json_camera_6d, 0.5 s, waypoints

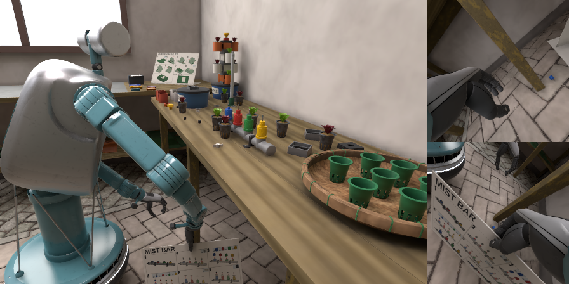R -93 437 1046, 3 99 10, -18 -9 98, 0, tips 16 39 124, 22 51 125, 6 49 124. L -286 367 1312, 14 90 42, -85 33 -41, 33, tips 15 -23 124, 24 -71 126, 6 -71 126. Base. Camera 1078, 1 -94 -34
{"right": {"position": [-0.093, 0.437, 1.046], "rotation": [-0.983, 0.053, -0.176, -0.181, -0.094, 0.979], "gripper": 0.000, "thumb": [0.016, 0.039, 0.124], "index": [0.022, 0.051, 0.125], "middle": [0.006, 0.049, 0.124]}, "left": {"position": [-0.286, 0.367, 1.312], "rotation": [0.506, 0.299, -0.809, -0.851, 0.328, -0.411], "gripper": 0.033, "thumb": [0.015, -0.023, 0.124], "index": [0.024, -0.071, 0.126], "middle": [0.006, -0.071, 0.126]}, "base": [0.000, 0.000, 0.000]}

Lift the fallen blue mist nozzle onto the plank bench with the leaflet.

{"right": {"position": [-0.093, 0.436, 1.046], "rotation": [-0.983, 0.055, -0.176, -0.180, -0.096, 0.979], "gripper": 0.000, "thumb": [0.018, 0.070, 0.109], "index": [0.019, 0.034, 0.117], "middle": [0.005, 0.034, 0.114]}, "left": {"position": [-0.286, 0.367, 1.312], "rotation": [0.494, 0.301, -0.816, -0.858, 0.322, -0.401], "gripper": 0.034, "thumb": [0.016, -0.023, 0.124], "index": [0.024, -0.071, 0.126], "middle": [0.006, -0.071, 0.126]}, "base": [0.000, 0.000, 0.000]}
